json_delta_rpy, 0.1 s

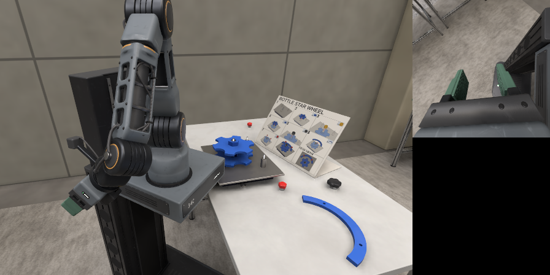R 38 -287 252, -72 -20 -67, -28 96 1, 58. Base. Camera 502 -513 607, -45 78 -42, 87 50 0

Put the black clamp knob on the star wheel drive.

{"base": {"forward": 12.0, "left": 0.2, "turn_left": 2.6}}
